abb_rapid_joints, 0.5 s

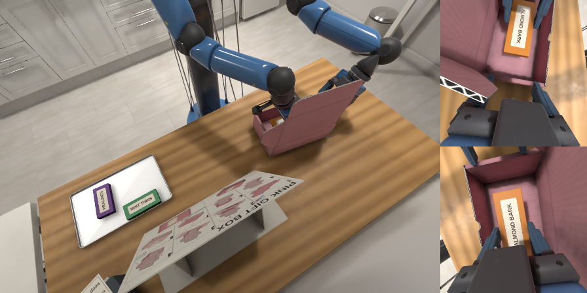R joints -24 20 75 17 -85 -57, 528 50 83, 5 33 -94, 99 -16 -1, 57. L joints 12 24 65 31 -101 -109, 548 205 85, -9 -54 -84, -99 16 0, 80. Torso joints 785. Base. Camera 811 -344 692, -45 19 -87, 49 87 -6
T_ROB_R: MoveAbsJ [-23.6,19.9,75.5,16.8,-84.9,-57.2], vmax, fine, tool0;
T_ROB_R: g_MoveTo 57.0;
T_ROB_L: MoveAbsJ [12.5,24.3,64.8,30.9,-100.9,-108.6], vmax, fine, tool0;
T_ROB_L: g_MoveTo 80.0;
Set_torso [785.5];
Set_base [0.0,0.0,0.0];

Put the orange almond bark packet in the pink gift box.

T_ROB_R: MoveAbsJ [-23.4,21.0,63.5,17.2,-74.5,-61.2], vmax, fine, tool0;
T_ROB_R: g_MoveTo 47.0;
T_ROB_L: MoveAbsJ [12.4,24.1,64.7,30.7,-100.2,-108.6], vmax, fine, tool0;
T_ROB_L: g_MoveTo 80.3;
